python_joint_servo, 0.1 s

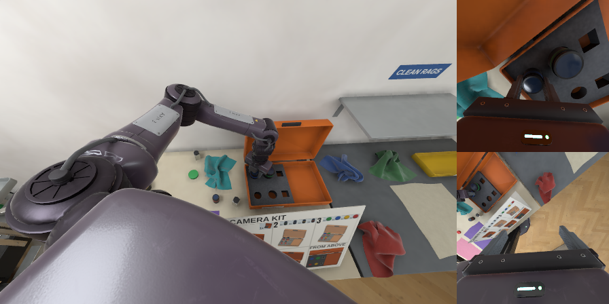R joints 3 147 16 107 -84 59 117, 379 -344 537, 0 0 -100, 0 -100 0, 110. L joints 77 24 -108 80 -65 -8 141, 486 111 57, 0 0 -100, -9 -100 0, 40. Torso joints 828. Base. Head 32 54. Camera 117 37 729, 49 31 -81, 52 -85 0
right.servo_j([0.050, 2.560, 0.279, 1.863, -1.471, 1.028, 2.045])
right.gripper.move(0.110)
left.servo_j([1.352, 0.423, -1.882, 1.402, -1.141, -0.132, 2.458])
left.gripper.move(0.040)
torso.move(0.828)
base.move(0.000, 0.000, 0.000)
head.move(0.550, 0.949)

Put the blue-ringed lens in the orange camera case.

right.servo_j([0.049, 2.559, 0.279, 1.862, -1.470, 1.028, 2.046])
left.servo_j([1.371, 0.415, -1.915, 1.403, -1.122, -0.114, 2.472])
left.gripper.move(0.056)
head.move(0.548, 0.948)
